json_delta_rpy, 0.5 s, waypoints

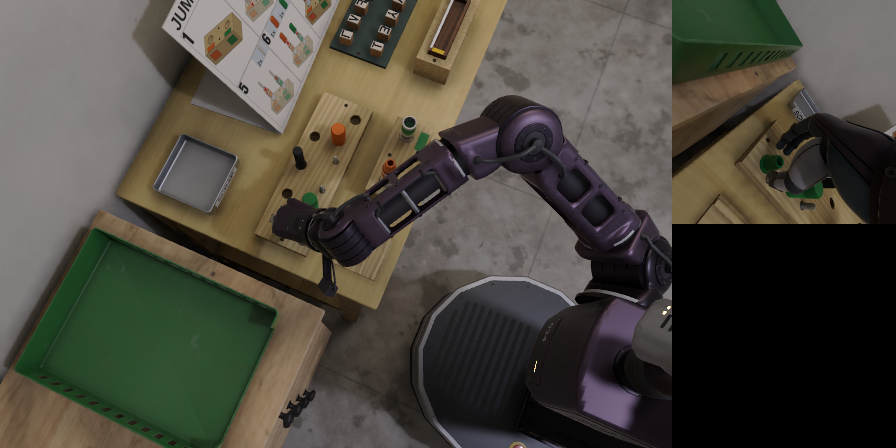R 578 -11 49, 1 -18 -98, 100 8 -1, 30, tips 13 18 104, 20 60 106, 5 61 106, -8 33 55, -18 33 50. Base. Camera 412 137 920, 13 -21 -97, -91 -41 -3

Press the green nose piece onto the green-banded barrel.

{"arm": {"position": {"x": -0.3, "y": 0.2, "z": -7.2}, "rotation": {"roll": 0.1, "pitch": -0.1, "yaw": 0.0}, "grip": 0.30, "thumb": {"thumb_x": 0.0, "thumb_y": 5.0, "thumb_z": 0.0}, "index": {"index_x": 0.0, "index_y": -6.0, "index_z": 0.0}, "middle": {"middle_x": 0.0, "middle_y": -6.0, "middle_z": 0.0}, "ring": {"ring_x": -0.1, "ring_y": 0.8, "ring_z": -0.6}, "little": {"little_x": 0.2, "little_y": 0.0, "little_z": 0.1}}, "base": {"forward": 0.0, "left": -0.1, "turn_left": 0.0}}
